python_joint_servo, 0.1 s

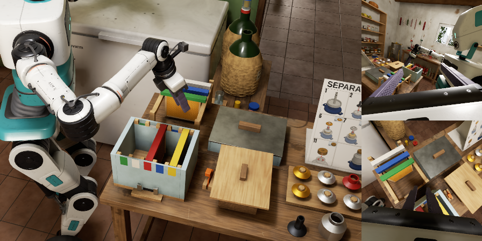R joints 90 68 -79 115 -95 79 26, 491 -273 990, 36 16 -92, 38 -92 -1, 29. L joints 27 62 7 103 -30 86 -27, 360 232 1215, -5 -100 -7, -92 1 40, 128. Torso joints 346. Base. Camera 278 -1282 1822, 15 74 -66, 98 -17 3
right.servo_j([1.575, 1.179, -1.385, 2.012, -1.653, 1.374, 0.452])
right.gripper.move(0.029)
left.servo_j([0.474, 1.082, 0.115, 1.798, -0.517, 1.503, -0.476])
left.gripper.move(0.128)
torso.move(0.346)
base.move(0.000, 0.000, 0.000)

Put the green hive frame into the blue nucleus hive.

right.servo_j([1.592, 1.067, -1.396, 2.032, -1.740, 1.435, 0.746])
